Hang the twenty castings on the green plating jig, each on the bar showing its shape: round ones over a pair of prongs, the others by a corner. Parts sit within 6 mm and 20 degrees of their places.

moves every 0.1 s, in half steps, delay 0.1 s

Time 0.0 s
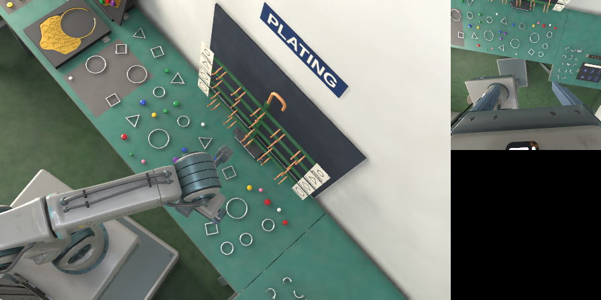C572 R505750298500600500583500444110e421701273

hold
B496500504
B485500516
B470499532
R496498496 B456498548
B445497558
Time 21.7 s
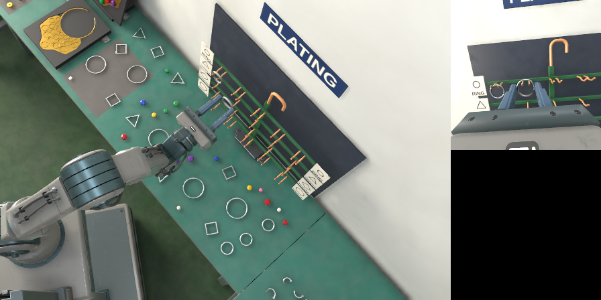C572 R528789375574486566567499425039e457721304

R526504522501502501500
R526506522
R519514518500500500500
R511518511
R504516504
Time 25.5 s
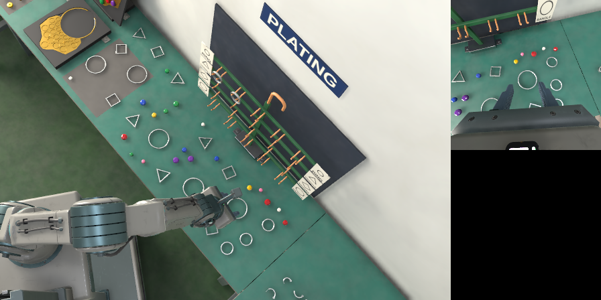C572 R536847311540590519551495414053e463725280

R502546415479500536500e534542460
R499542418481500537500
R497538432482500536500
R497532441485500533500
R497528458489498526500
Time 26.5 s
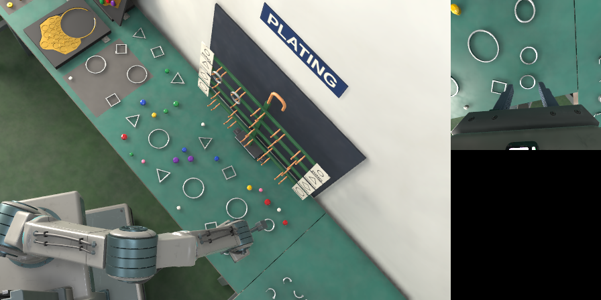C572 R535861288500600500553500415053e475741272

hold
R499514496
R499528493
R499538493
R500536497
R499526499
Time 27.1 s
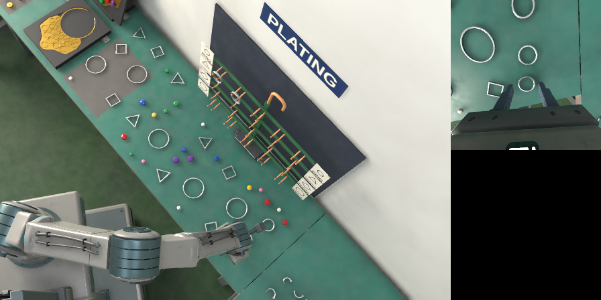C572 R535867287500600500553500415053e478745271

R500514500
hold
hold
R500500500500500500475
hold
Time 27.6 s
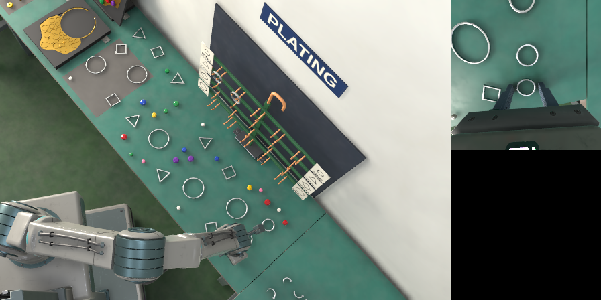C572 R535870287500600500553500415048e479746272

hold
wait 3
R500486500
R501472501501500499500
R500462514506498491500
R502460527510498484500
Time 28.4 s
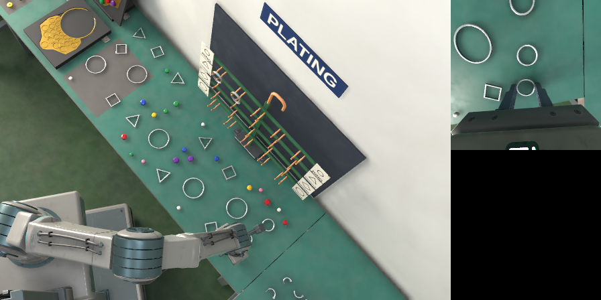C572 R535866287501600501553500415039e476743271

R503454542515498479500
R506450554520498474500
R508446561521498470500
R508442566524498467500
R506438571525498466500
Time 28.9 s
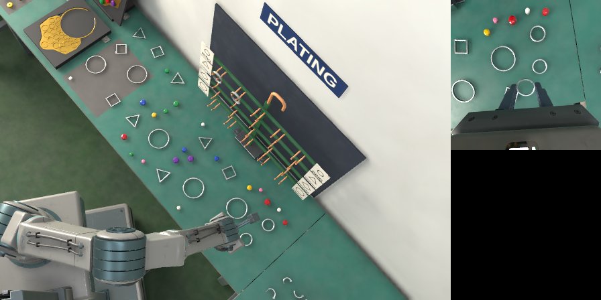C572 R536854300523596516555501416039e467732270

R506436568524498467500
R505434569524496467500
R505434569524496467500
R505432569525496469500
R505430569525496469500
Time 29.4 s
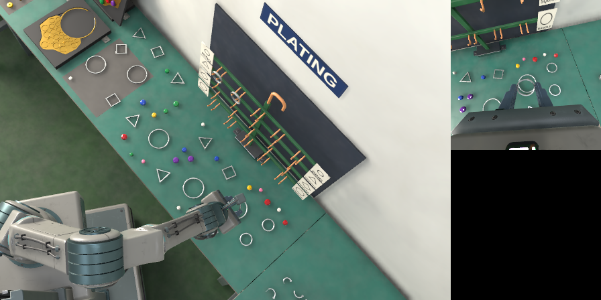C572 R538837318549580535557501418039e459724268

R506428568527498467500e482484502
R503426568527498467500e486486509
R502426569524496467500e490490507
R502424564524496467500e494494506
R502424564527494467500
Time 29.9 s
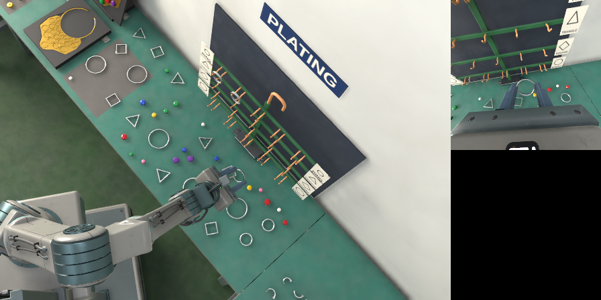C572 R539818336567553552560502420039e455721269

R498422565527494467500
R498422562525496469500
R498424559525496469500
R498432554524496470500
R499440547522496472500
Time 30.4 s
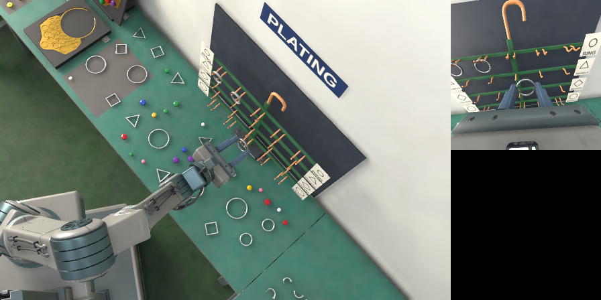C572 R539798352575519563564501423039e457722272

R502454538517496477500
R506470528513496484500
R507486515507498490500e520518497
R506496508
hold
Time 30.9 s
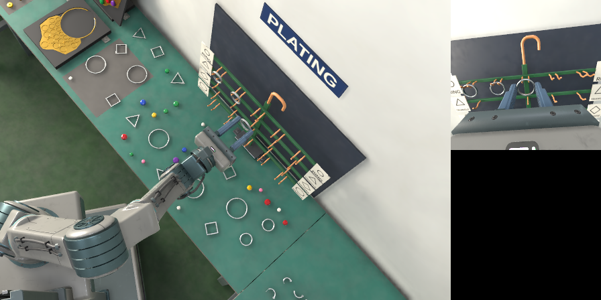C572 R540790360575500566566500425039e462726273

hold
hold
R511500508
R523500520
R529504525
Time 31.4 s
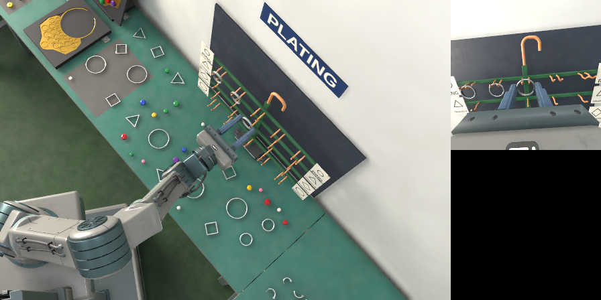C572 R543790362575500566566500425039e463727274

R526508525
R519514518
R511518511
R504518504
R501512501
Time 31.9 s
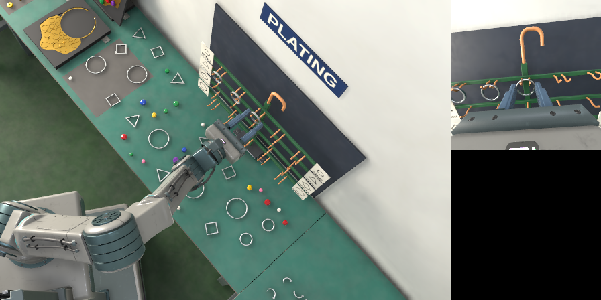C572 R547793366575500566566500425039e468731276

hold
hold
R499500499500500500514
hold
hold
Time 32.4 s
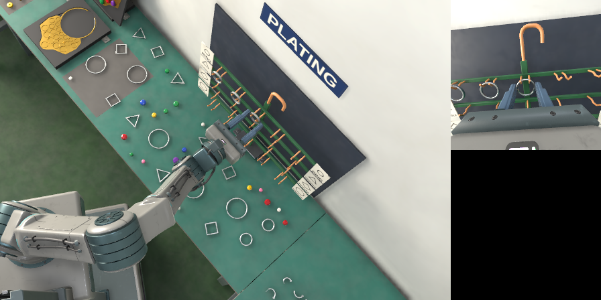C572 R547794366575500566566500425053e469732276

R500500500
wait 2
R489500489
R479502479499500501500
R474510469494502509500e477480483
R481520465489504514500
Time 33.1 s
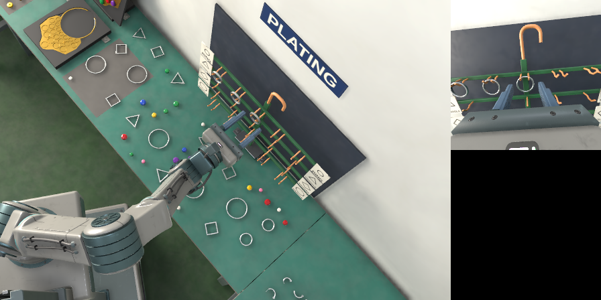C572 R544795362575503566566500425053e466729274

R487534459483506520500
R491544455479508524500
R495554451476508527500
R500560449476508530500
R507564445475508531500
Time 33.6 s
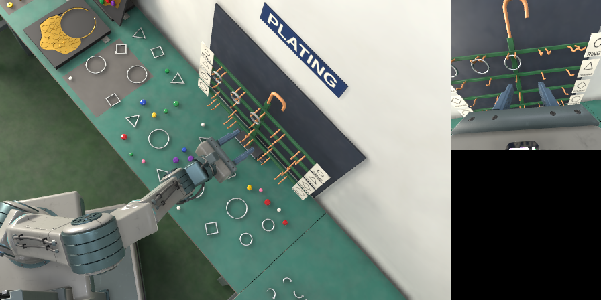C572 R542807350576530558561500420053e459722274

R509566445475508531500
R511570441475508531500
R514572438476508533500
R516572435476506533500
R516570432476504533500
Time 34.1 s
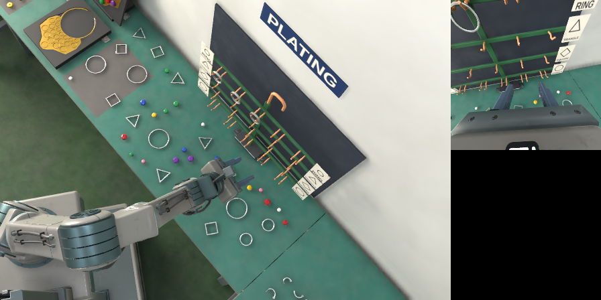C572 R545825334566562543555500417053e459723275

R516570429476504536500
R515568428476504536500
R515566428478502534500
R514562429478502534500
R512560428478502534500
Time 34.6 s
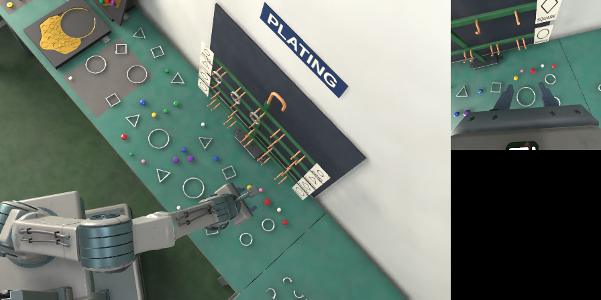C572 R548842315543586527553500415053e467729275

R508556429478500534500
R506554433478500534500
R505550438478500534500
R502544446479500533500
R501538453479500530500
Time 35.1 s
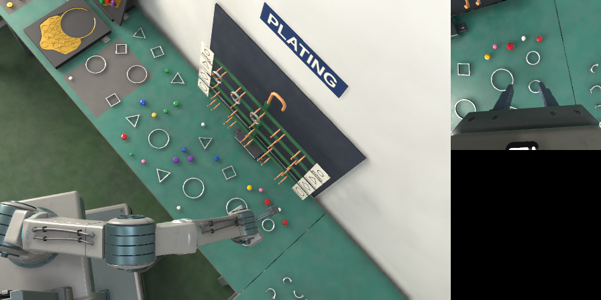C572 R550856298514599509553500415053e477741277

R498530467483500526500
R498526482487500518500
R500518492493502510500
R500510497
hold
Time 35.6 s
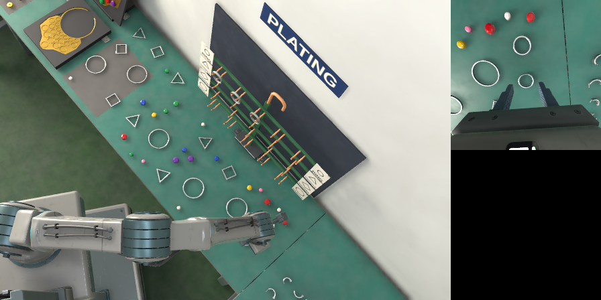C572 R550861293500600500553500415053e482749281

hold
hold
R500514500
R500528500
R500538500
R500536500500498500500
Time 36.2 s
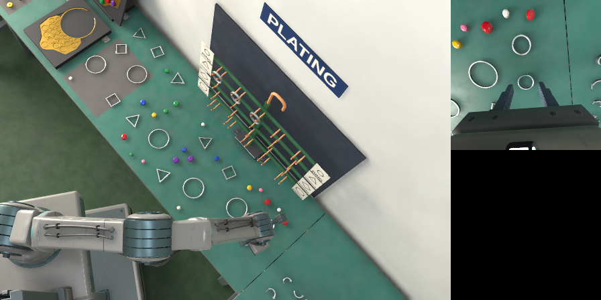C572 R550865293500600500553500415053e484752281

R500526500
R500514500
hold
hold
R500500500500500500475
